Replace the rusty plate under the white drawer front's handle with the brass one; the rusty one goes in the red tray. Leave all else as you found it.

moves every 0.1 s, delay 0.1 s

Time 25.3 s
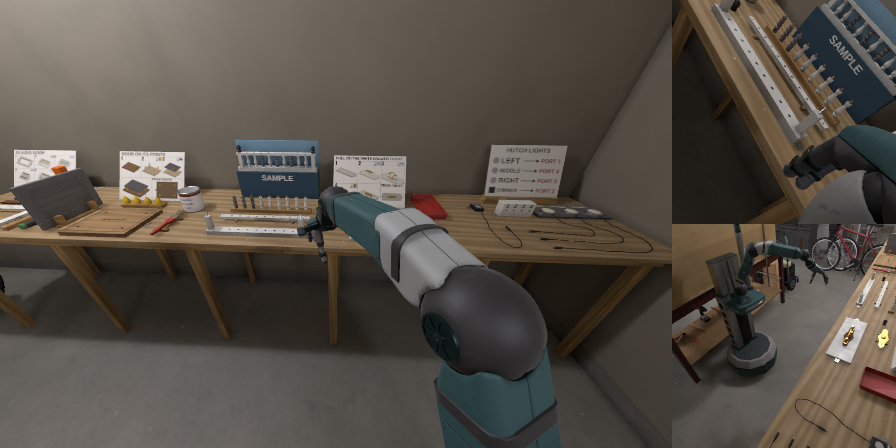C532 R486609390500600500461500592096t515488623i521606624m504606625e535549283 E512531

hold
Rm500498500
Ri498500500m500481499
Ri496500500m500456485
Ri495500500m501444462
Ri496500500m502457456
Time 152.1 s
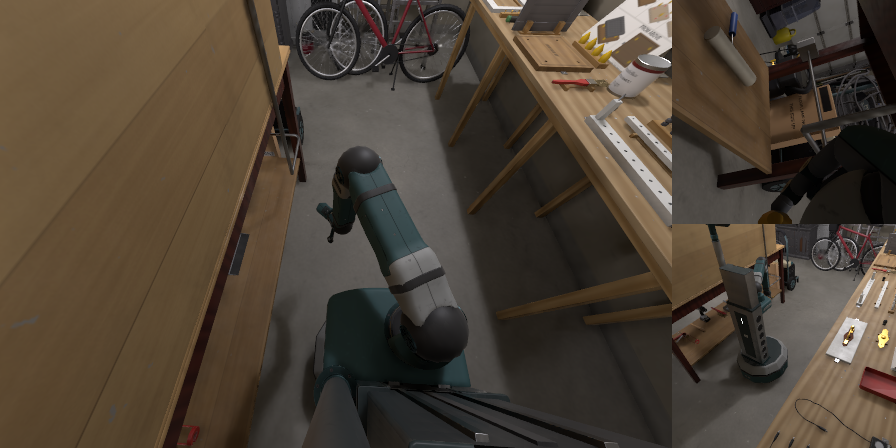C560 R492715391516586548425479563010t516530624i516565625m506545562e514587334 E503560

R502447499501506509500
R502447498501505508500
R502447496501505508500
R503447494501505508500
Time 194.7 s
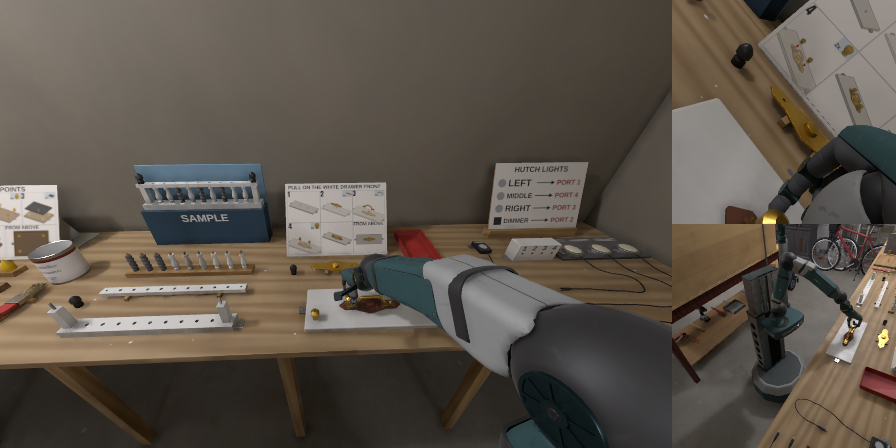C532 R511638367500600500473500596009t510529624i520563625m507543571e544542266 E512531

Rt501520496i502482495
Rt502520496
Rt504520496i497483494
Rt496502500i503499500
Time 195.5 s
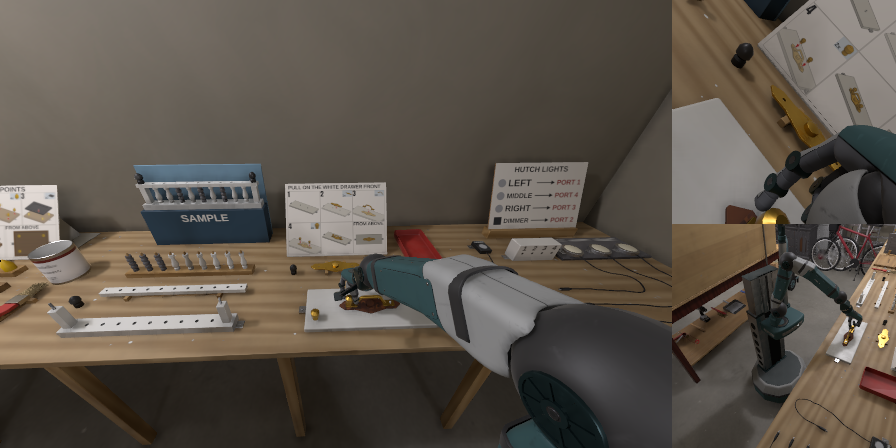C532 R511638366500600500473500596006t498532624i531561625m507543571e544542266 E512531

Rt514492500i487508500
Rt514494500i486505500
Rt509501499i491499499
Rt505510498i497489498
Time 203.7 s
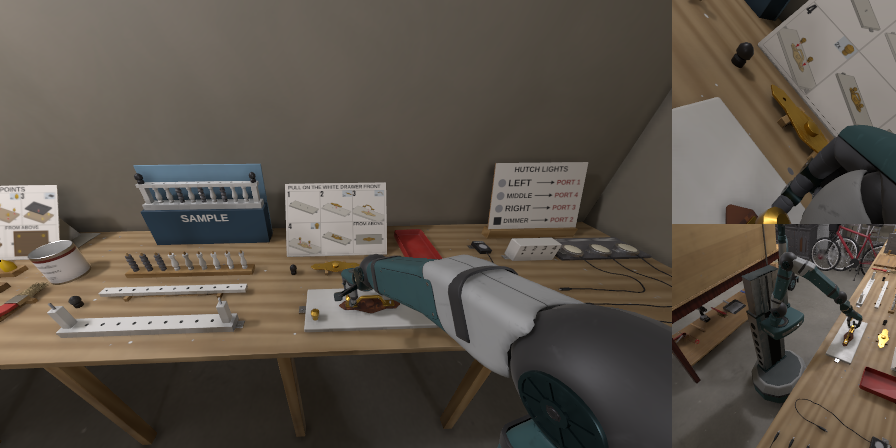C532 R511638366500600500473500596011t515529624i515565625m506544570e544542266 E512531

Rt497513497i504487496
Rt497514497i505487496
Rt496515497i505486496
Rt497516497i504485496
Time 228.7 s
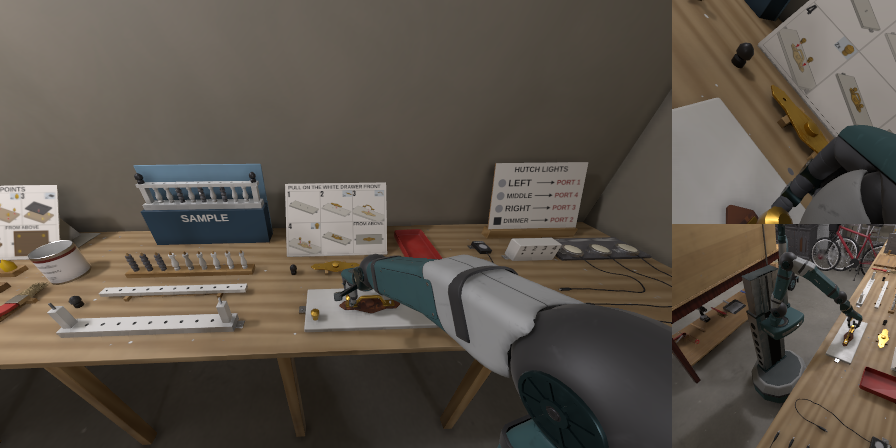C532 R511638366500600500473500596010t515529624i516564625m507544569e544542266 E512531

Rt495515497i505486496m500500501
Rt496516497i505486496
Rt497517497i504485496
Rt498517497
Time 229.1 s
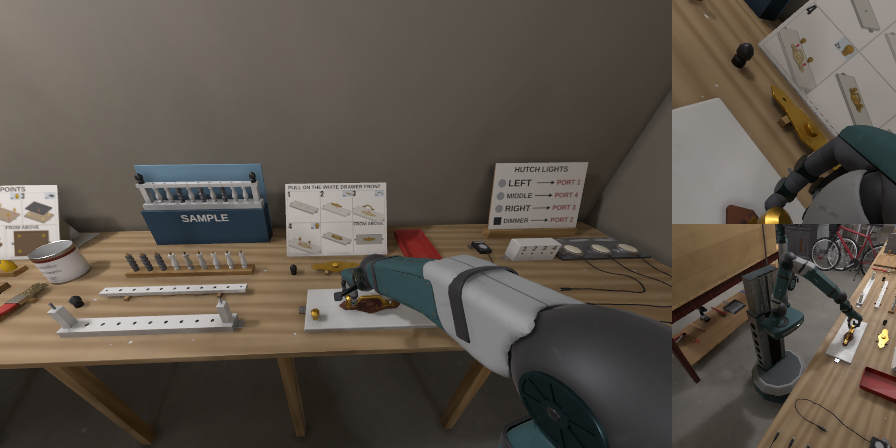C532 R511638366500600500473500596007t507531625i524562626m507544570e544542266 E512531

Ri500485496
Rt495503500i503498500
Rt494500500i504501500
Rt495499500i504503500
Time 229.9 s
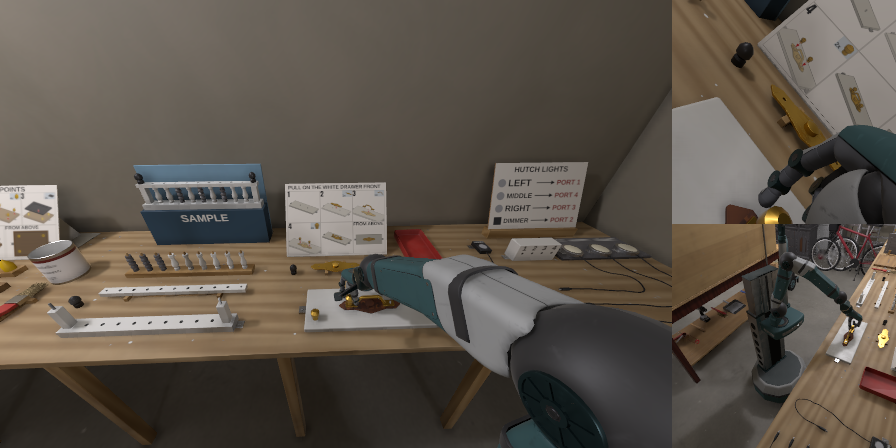C532 R511638366500600500473500596013t506528625i524567626m507544570e544542266 E512531

Rt511500499i491499500
Rt505507498i497492499
Rt502513498i501486498
Rt498514497i502486497
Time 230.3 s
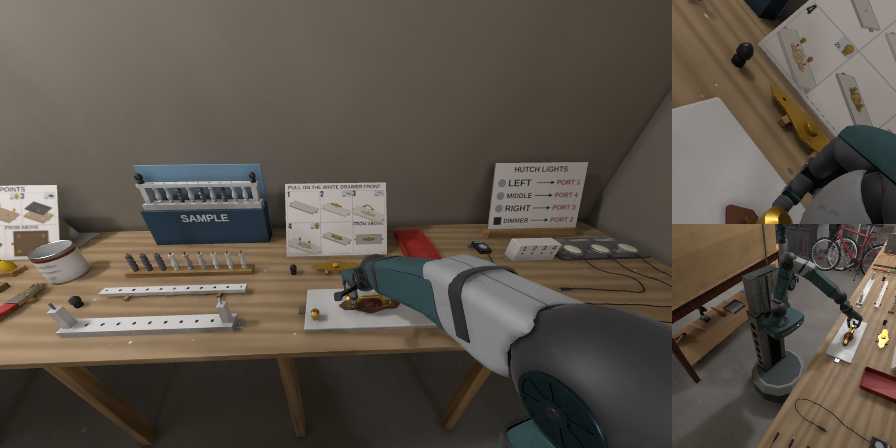C532 R511638366500600500473500596011t516528624i515565626m507544570e544542266 E512531

hold
Rt497513497i503487496
Rt497513497i504487496
Rt496514497i504487496
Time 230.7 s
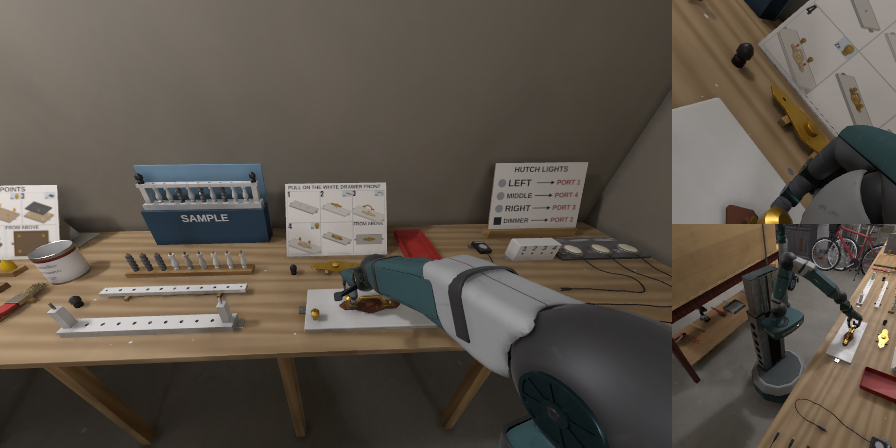C532 R511638366500600500473500596010t513529625i517564626m507544570e544542266 E512531

Rt496515497i504486496
Rt497516497i504486496
Rt498517497i503485496
Rt500517498i501485496
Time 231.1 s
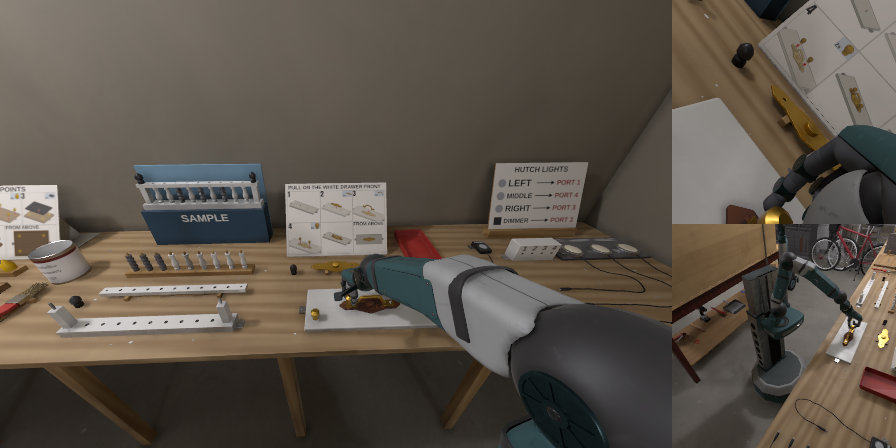C532 R511638366500600500473500596006t505532624i525561626m507544570e544542266 E512531

Rt496504500i503497500
Rt496501500i504500500
Rt495499500i504502500
Rt498497500i502504500
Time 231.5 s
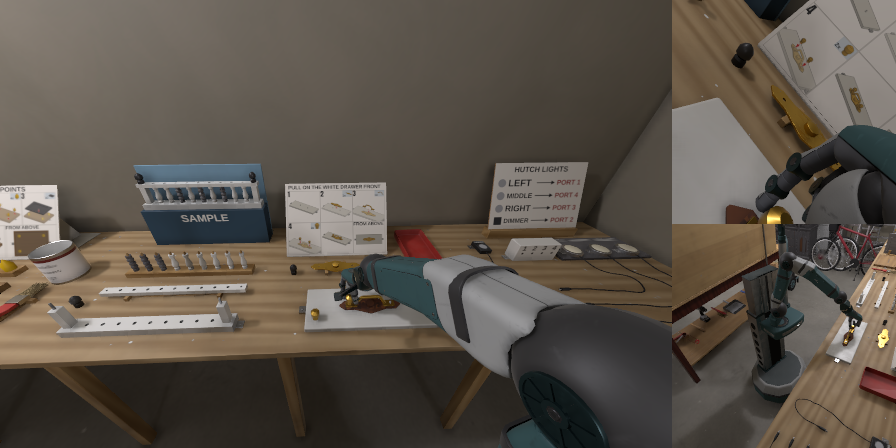C532 R511638366500600500473500596003t499534625i530560626m507544570e544542266 E512531

Rt505494500i496507500
Rt512492500i488508500
Rt516493500i484506500
Rt513497500i488502500
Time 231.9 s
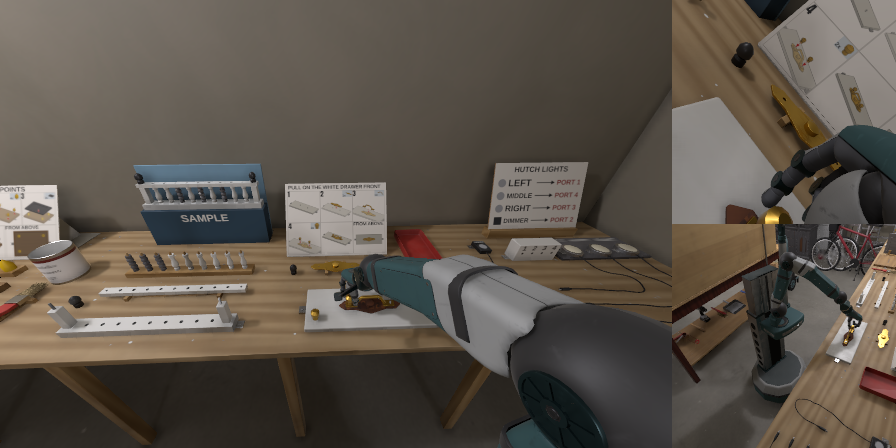C532 R511638366500600500473500596014t509527625i521568626m507544570e544542266 E512531

Rt508504499i495495499
Rt503511498i500488498
Rt501515497i502485497
Rt498513497
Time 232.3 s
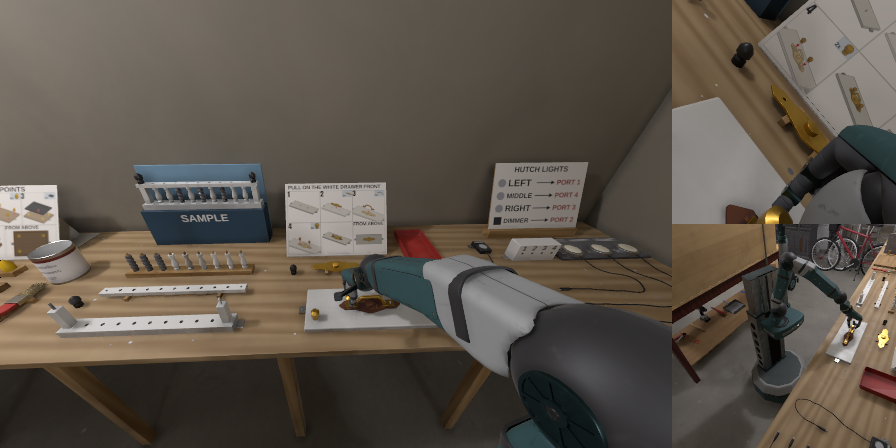C532 R511638366500600500473500596010t516529625i515565626m507544570e544542266 E512531

Rt497512497i502487497
Rt496513497i503487496
Ri504486496
Rt497515497i505486496
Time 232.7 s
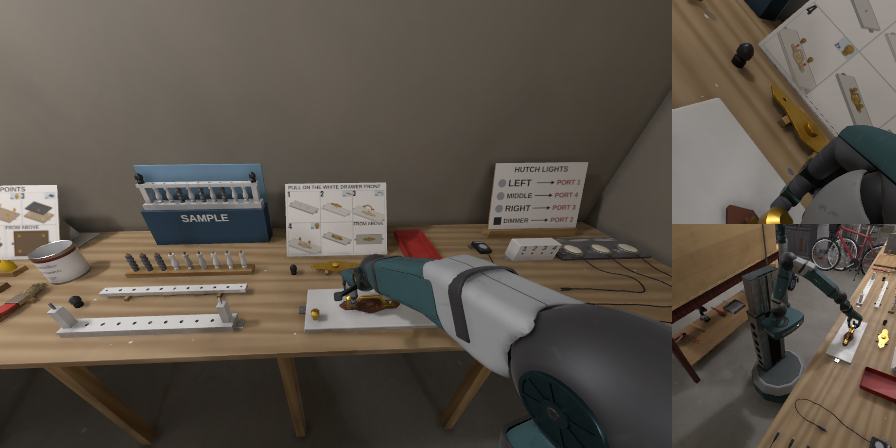C532 R511638366500600500473500596010t510529625i518564626m507544570e544542266 E512531

Rt498516497i505486496
Rt499517497i504485496
Rt500517498
Ri499486496
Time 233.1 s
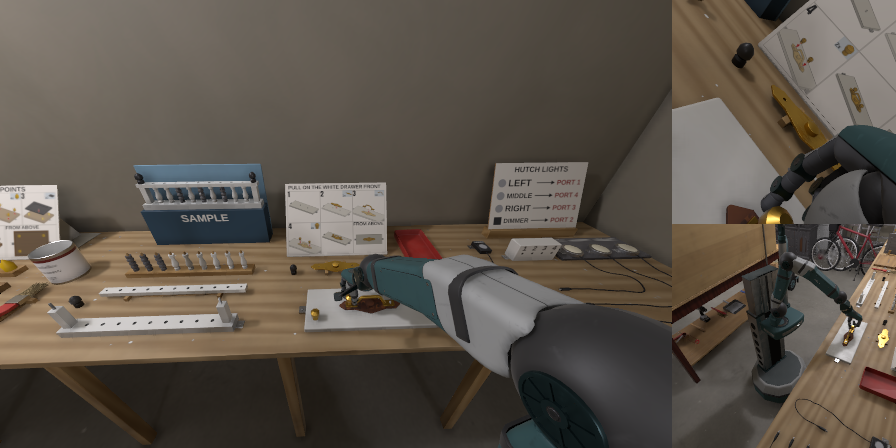C532 R511638366500600500473500596004t503533624i526560625m507544570e544542266 E512531

Rt497502500i503499500
Rt496498500i504502500
Rt497497500i504504500
Rt502494500i499506500
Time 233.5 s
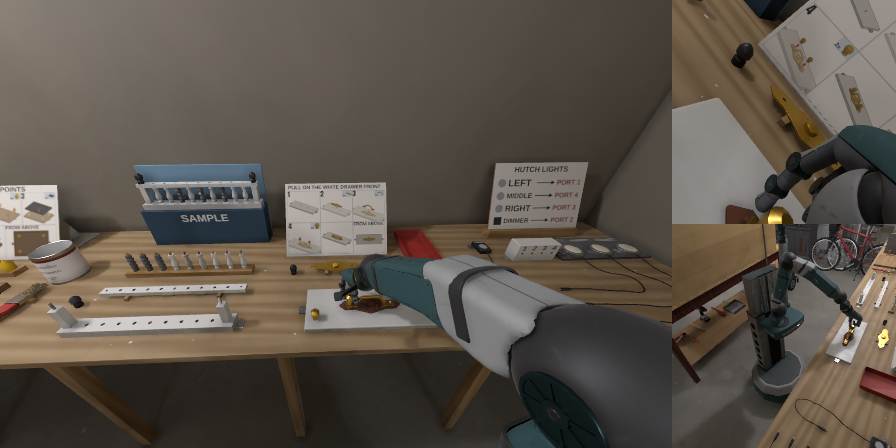C532 R511638366500600500473500596004t498533625i531560625m507544570e544542266 E512531

Rt509492500i491508500
Rt516492500i485507500
Rt515494500i486505500
Rt510501499i492498500
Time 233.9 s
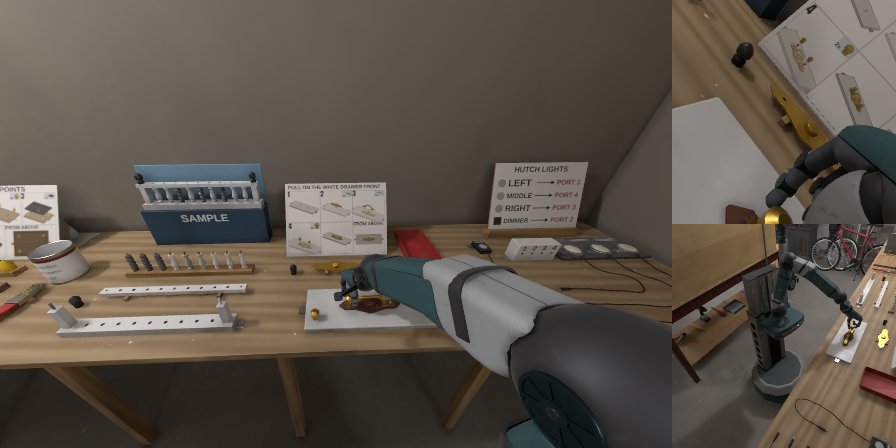C532 R511638366500600500473500596016t512525625i518569626m507544570e544542266 E512531

Rt504509498i498491499
Rt501515497i501485497
Rt498513497i502486497
hold
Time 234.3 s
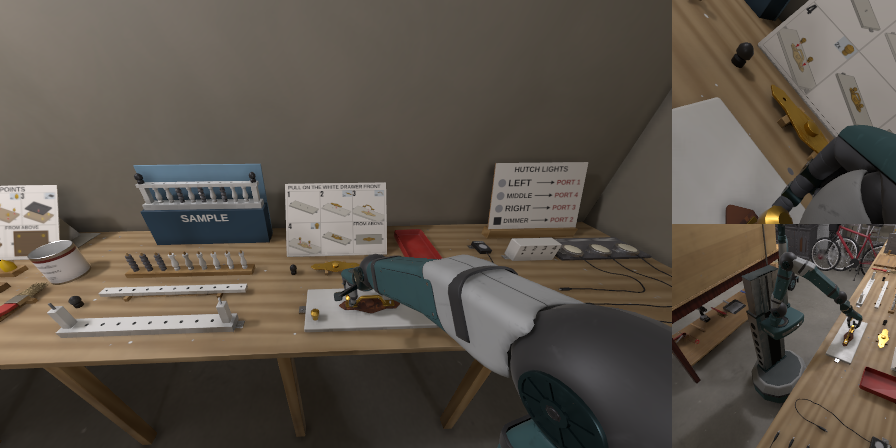C532 R511638366500600500473500596010t515529624i515565626m507544570e544542266 E512531

Rt497512497i503487496
Rt497513497i504487496
Rt497514497i505486496
Rt497516497i505486496
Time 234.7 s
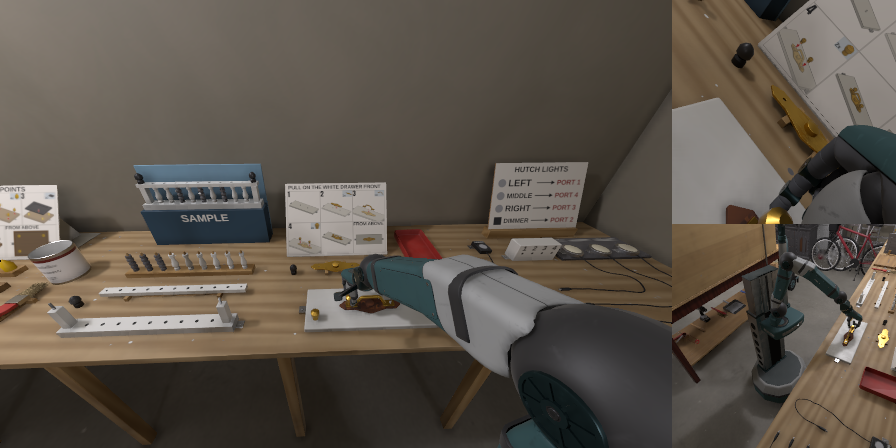C532 R511638366500600500473500596010t510529624i519564626m507544570e544542266 E512531

Rt498517497i504486496
Rt499517498i502485496
hold
Rt497503500i503498500
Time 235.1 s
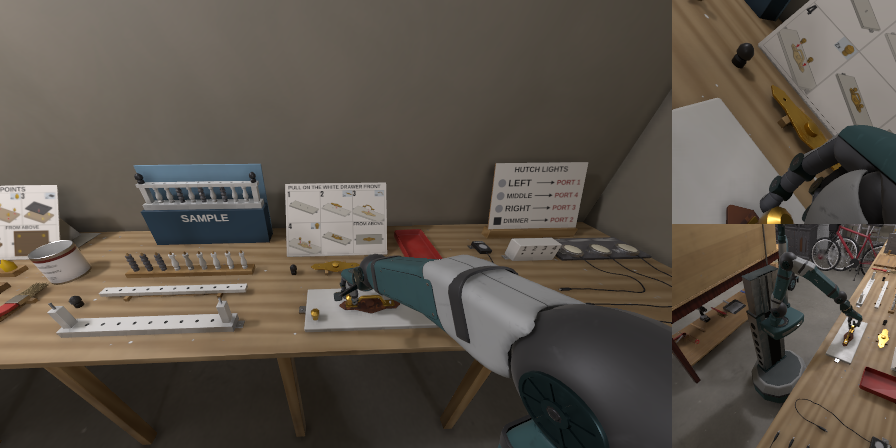C532 R511638366500600500473500596003t502534625i527559625m507544570e544542266 E512531

Rt496500500i504501500
Rt496499500i505502500
Rt499497500i501504500
Rt506493500i494507500
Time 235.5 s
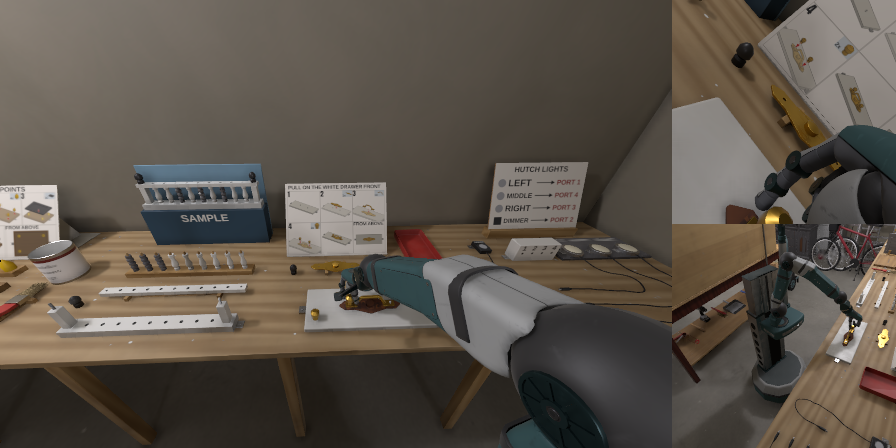C532 R511638366500600500473500596005t498533625i531561626m507544570e544542266 E512531

Rt514492500i487508500
Rt517493500i485506500
Rt513498500i490501500
Rt506506499i496494499
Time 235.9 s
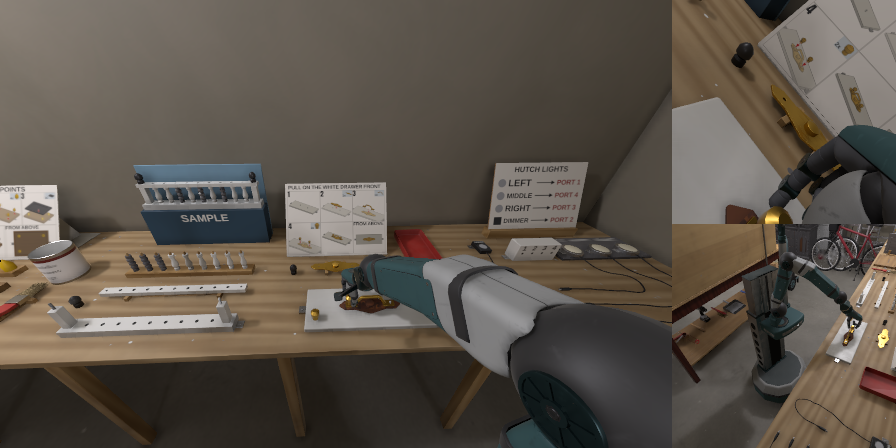C532 R511638366500600500473500596016t515525625i516569626m507544570e544542266 E512531

Rt502513498i501487498
Rt501515497i502485497
Rt497512497
Rt496512497
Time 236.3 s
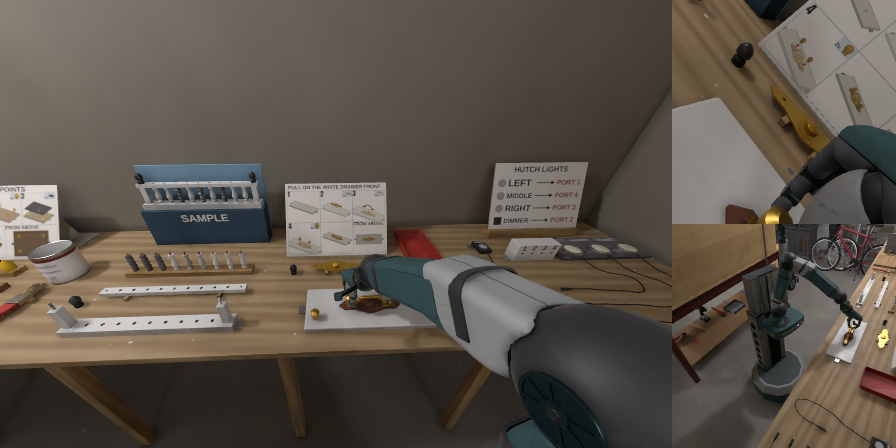C532 R511638366500600500473500596010t516529625i516565626m507544570e544542266 E512531

Rt496513496i503487496
Rt496514497i504487496
Rt496515497i505486496
Rt497516497i504486496
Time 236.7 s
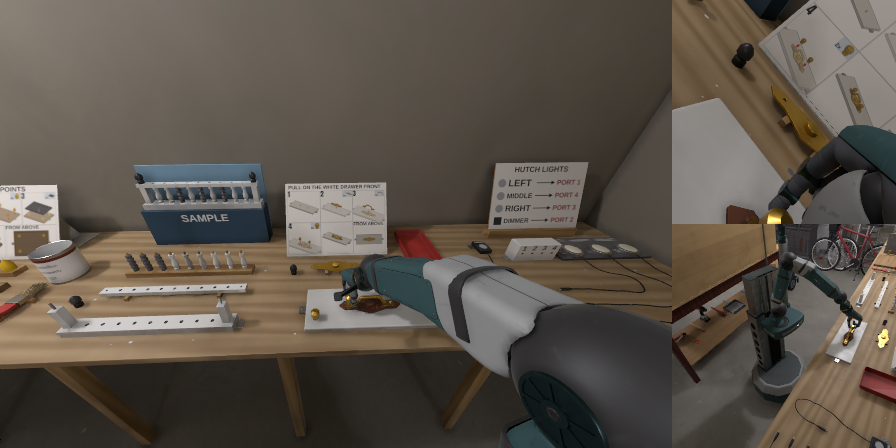C532 R511638366500600500473500596009t510530625i520564626m507544570e544542266 E512531

Rt498517497i503485496
Ri501485496
Rt503516498i500486496
Rt497502500i504499500
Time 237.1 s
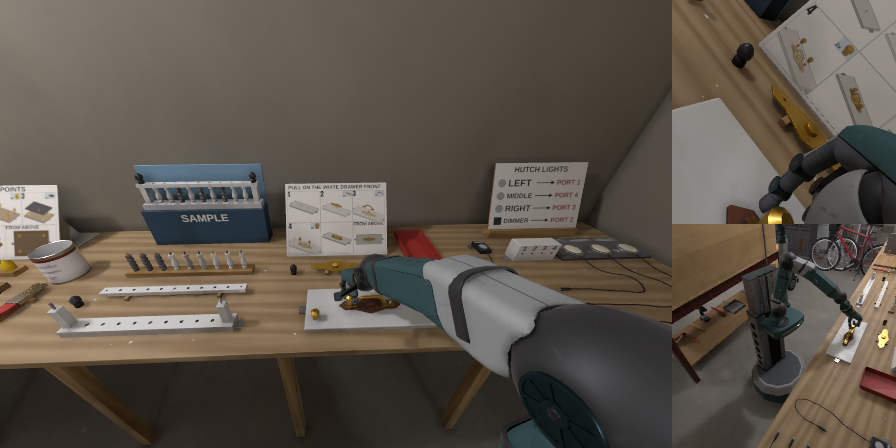C532 R511638366500600500473500596002t502534624i527559626m507544570e544542266 E512531

Rt495499500i505502500
Rt497497500i503504500
Rt503494500i497507500
Rt511492500i490508500
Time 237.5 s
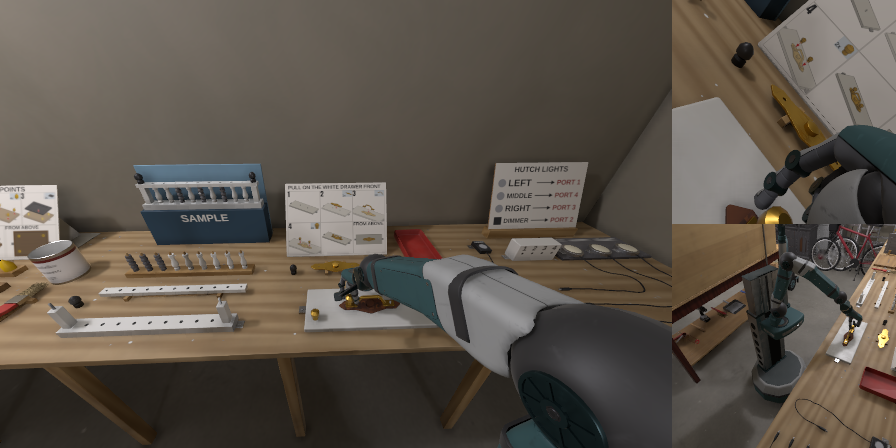C532 R511638366500600500473500596006t499532625i531562625m507544570e544542266 E512531

Rt516492500i485507500
Rt514496500i487503500
Rt509502499i493497499
Rt504510498i499490498
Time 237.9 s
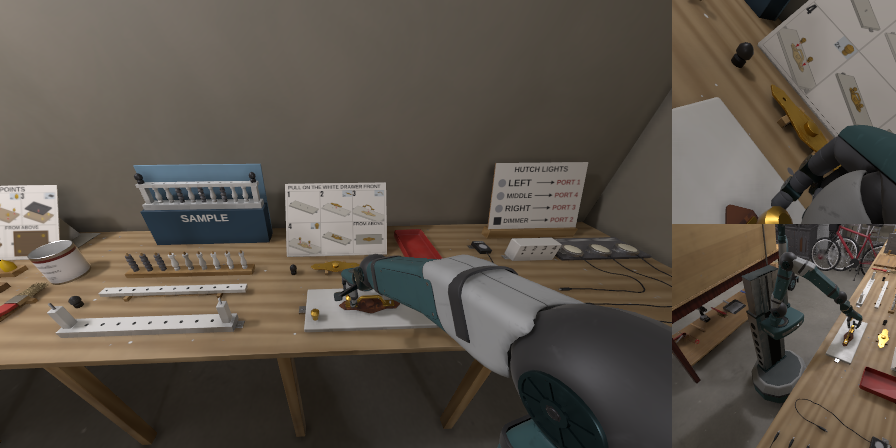C532 R511638366500600500473500596015t515526625i515568625m507544570e544542266 E512531

Rt501515497i501485497
Rt498513498i502487498
Rt497512497i502487497
Rt496512497i503487497
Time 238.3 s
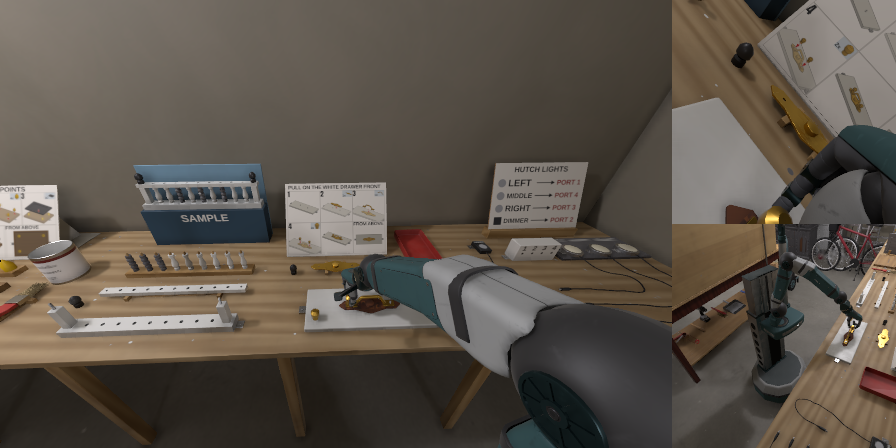C532 R511638366500600500473500596010t514529625i515565626m507544570e544542266 E512531

Rt497513497i504487496
Rt497514497i505486496
Rt497516497i505486496
Rt498517497i504486496
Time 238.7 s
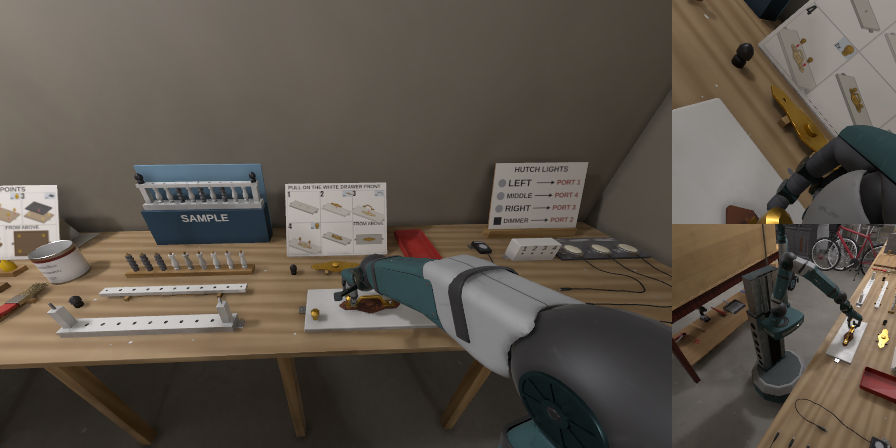C532 R511638366500600500473500596008t508530625i522563626m507544570e544542266 E512531

Ri502485496
Rt502516498
Rt497503500i503498500
Rt496500500i504502500
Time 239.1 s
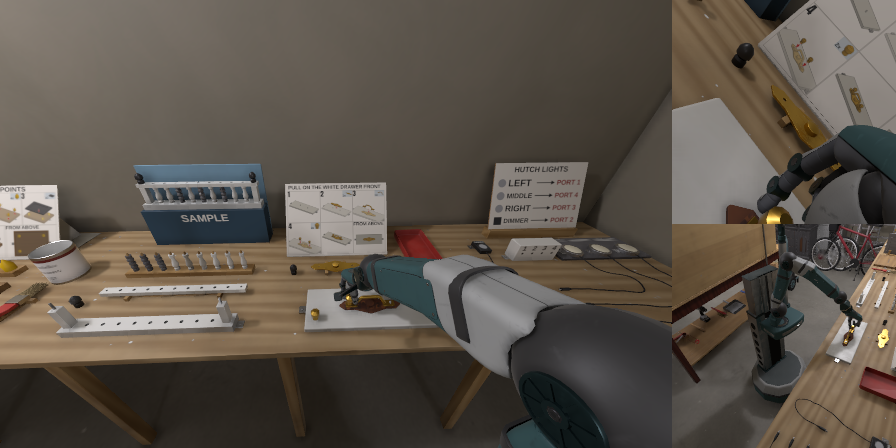C532 R511638366500600500473500596002t501534624i528559625m507544570e544542266 E512531

Rt496498500i504503500
Rt500496500i500505500
Rt508492500i493508500
Rt515492500i486508500
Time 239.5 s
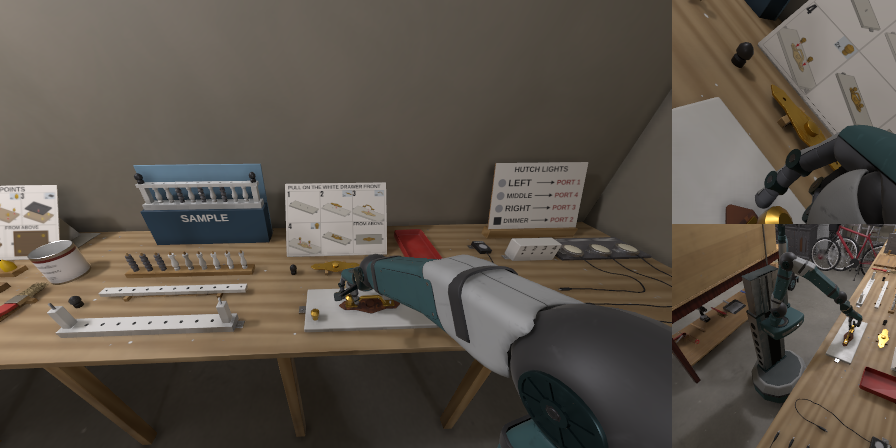C532 R511638366500600500473500596008t501531625i529564625m507544570e544542266 E512531

Rt516494500i485506500
Rt511500500i491499500
Rt505507499i497492499
Rt502514497i501486497
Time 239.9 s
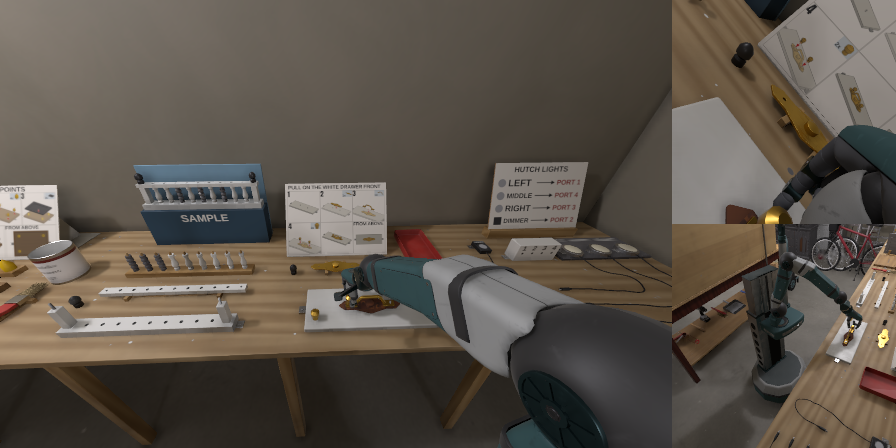C532 R511638366500600500473500596013t516527625i515567625m507544570e544542266 E512531

Rt498514497i502486497
hold
Rt497512497i502487497
Rt498513497i503487497
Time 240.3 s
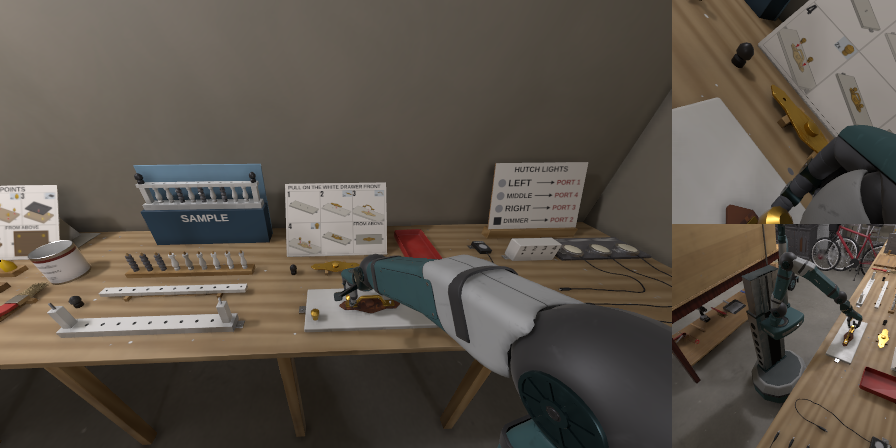C532 R511638366500600500473500596010t514529625i516565626m507544570e544542266 E512531

Rt497513497i504487496
Rt497514497i504486496
Rt498515497i504486496
Rt499516497
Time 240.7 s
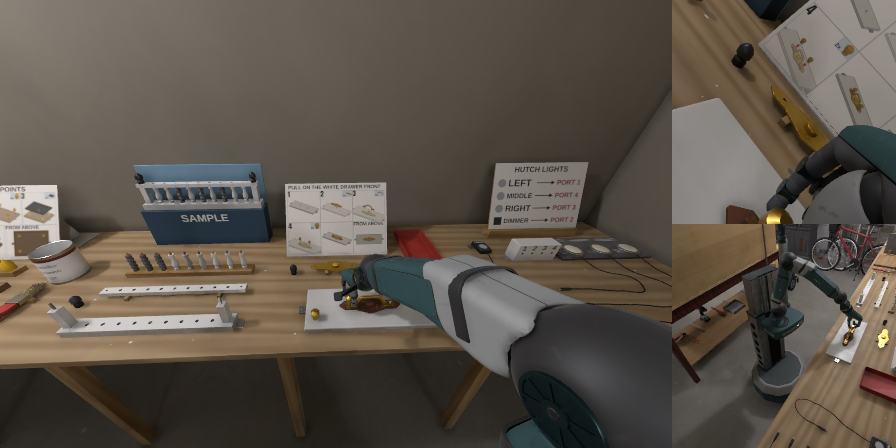C532 R511638366500600500473500596009t508530625i521563626m507544570e544542266 E512531

Ri501486496
Rt497502500i502499500
Rt497499500i503501500
Rt497497500i504503500
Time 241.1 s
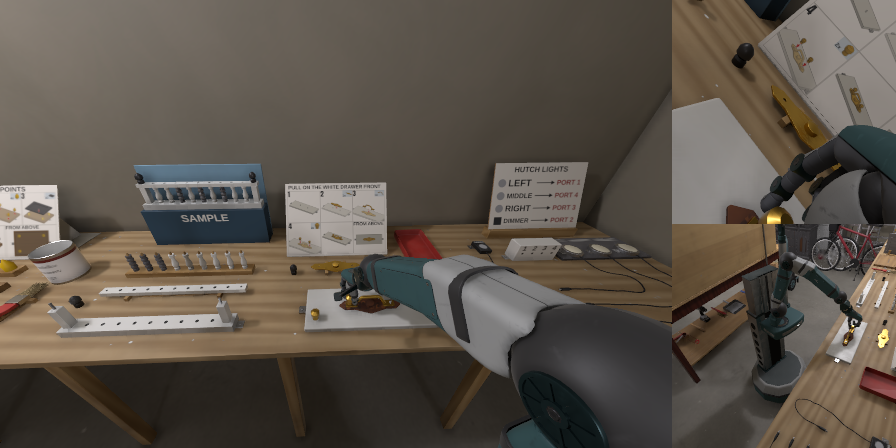C532 R511638366500600500473500596007t503531625i526562626m507544570e544542266 E512531

Rt499497500i502504500
Rt504495500i496505500
Rt510495500i490505500
Rt513496500i487504500
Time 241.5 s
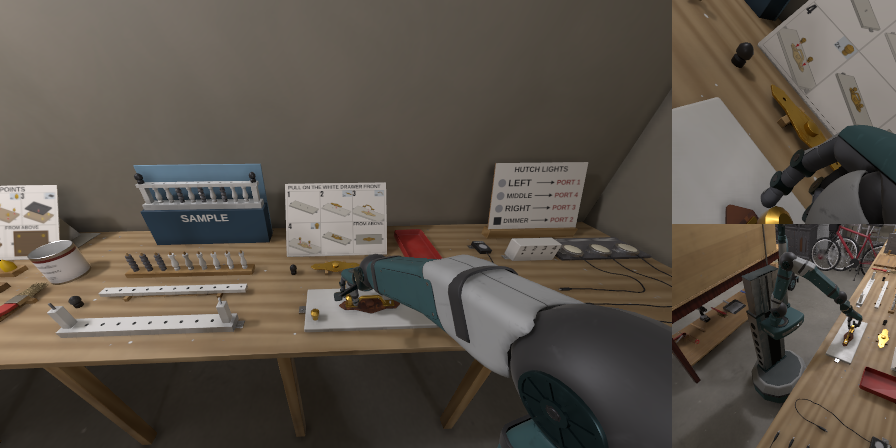C532 R511638366500600500473500596014t506527625i523567626m507544570e544542266 E512531

Rt511499500i491501500
Rt506505499i496495499
Rt503512498i501488498
Rt501515497i502485497
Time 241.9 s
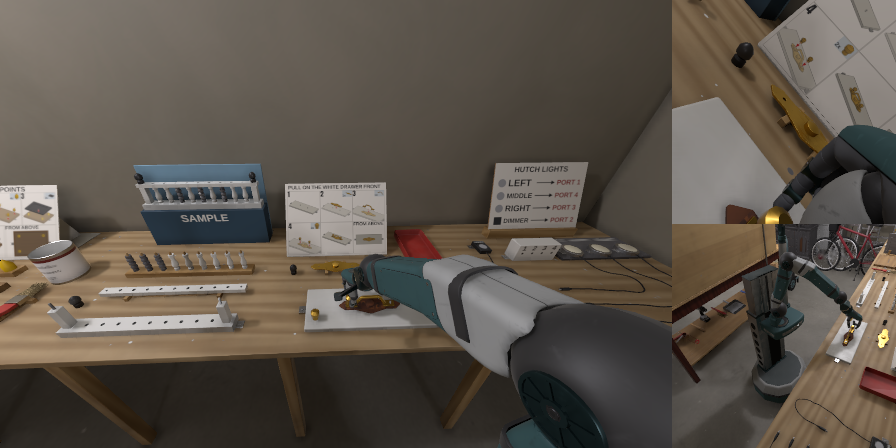C532 R511638366500600500473500596012t516528624i515566625m507544570e544542266 E512531

Rt497512497i502487497
Rt497512497
hold
hold
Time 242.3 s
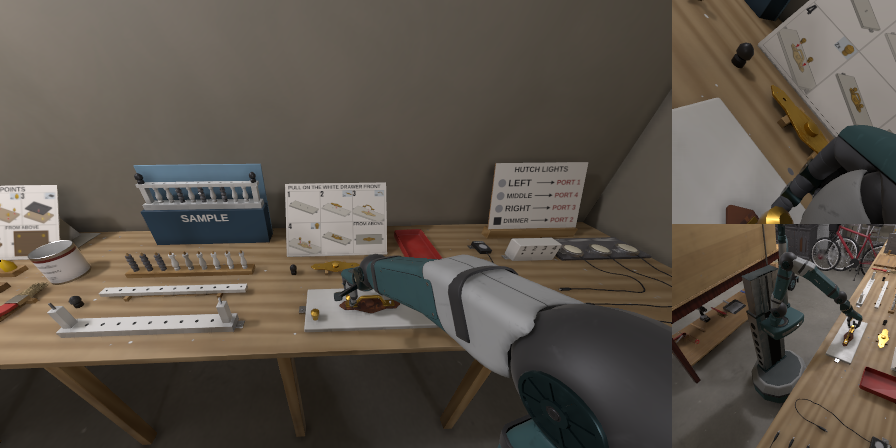C532 R511638366500600500473500596010t514529624i515565626m507544570e544542266 E512531

Rt499512497i502487497
hold
Ri503487496
Rt499513497
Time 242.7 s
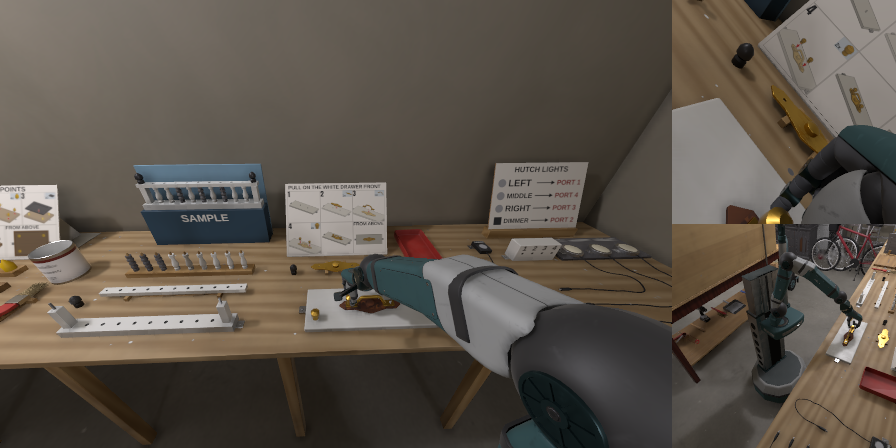C532 R511638366500600500473500596010t513529624i516564626m507544570e544542266 E512531

hold
Rt500499500i500502500
Rt501496500i501505500
hold
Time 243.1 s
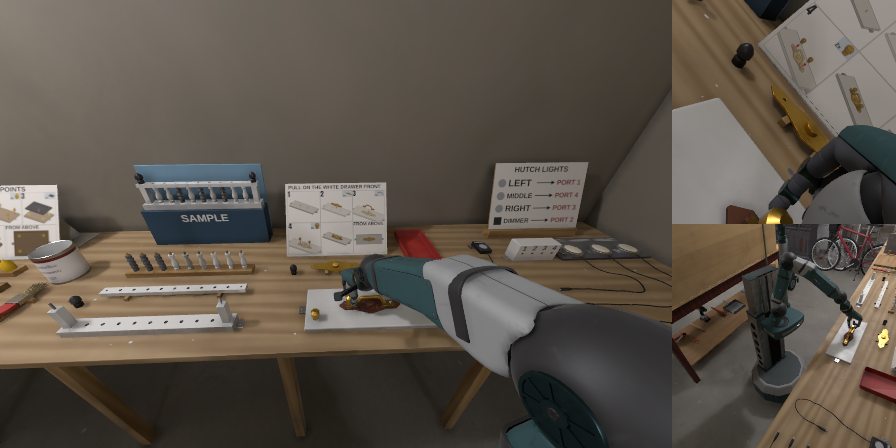C532 R511638366500600500473500596013t512527625i518566626m507544570e544542266 E512531

Rt501497500i499503500
Rt503498500i497502500
Rt504499500i496501500
Rt504499500
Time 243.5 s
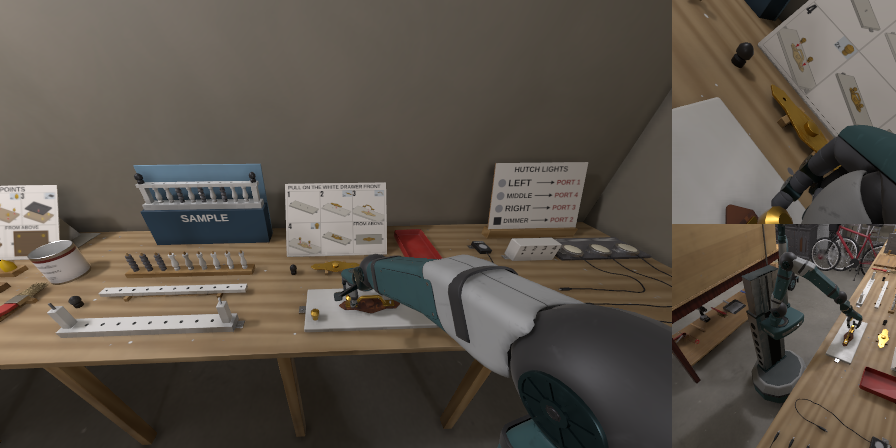C532 R511638366500600500473500596017t514524625i516569626m507544570e544542266 E512531

Rt502504500i499496500
Rt501510499i501490499
Rt501515497i502485497
Rt497513497i502486497
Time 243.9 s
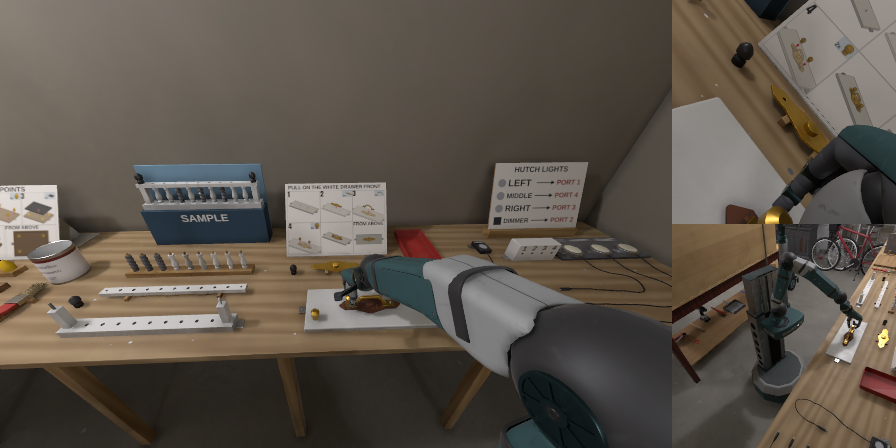C532 R511638366500600500473500596011t516529624i515565626m507544570e544542266 E512531

hold
hold
Rt499512497
hold
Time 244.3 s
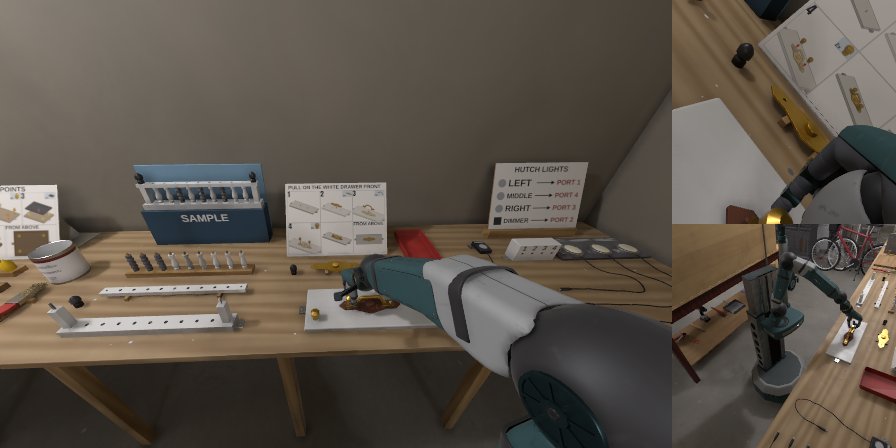C532 R511638366500600500473500596011t513529624i515564626m507544570e544542266 E512531

hold
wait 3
Rt503512497i502489497
Rt502506498i500495498
Rt502498500i500503500
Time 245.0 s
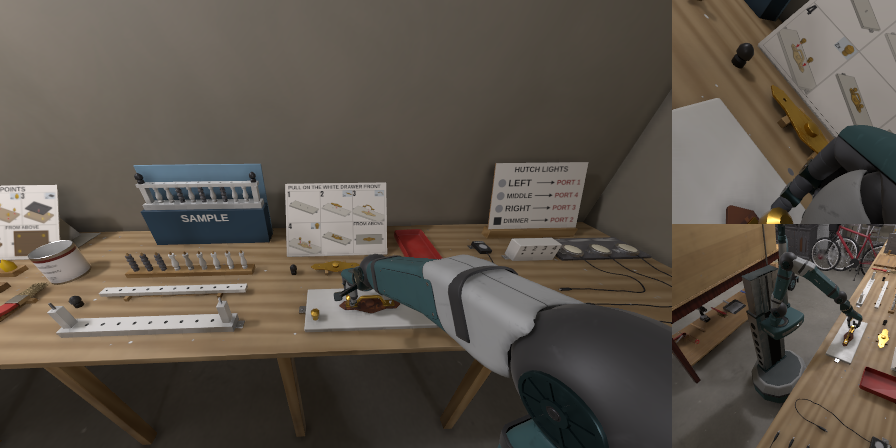C532 R511638366500600500473500596011t514529624i516565626m507544570e544542266 E512531

Rt501496500i500505500
Ri500504500
hold
hold
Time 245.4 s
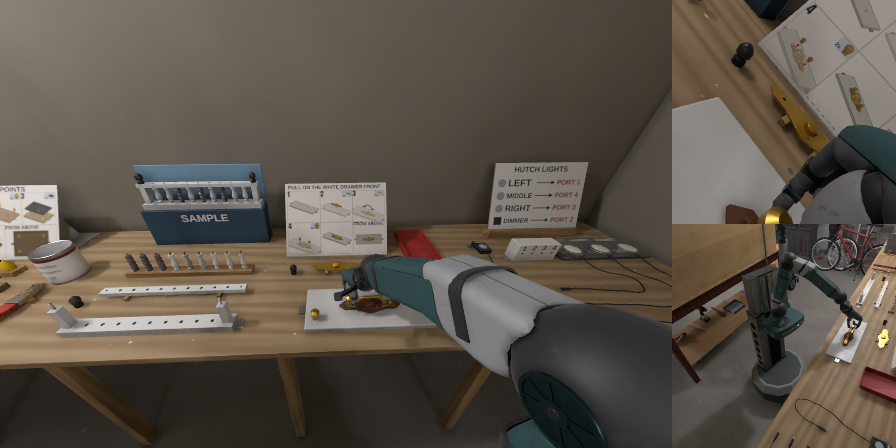C532 R511638366500600500473500596017t515525624i515569626m507544571e544542266 E512531

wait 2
Rm500500502
Rt500499500
Rt500505500i500496500m499500504
Ri500494500
Rt500505500
Rt499500500i500494500m500500501
Rt500504499i500496499
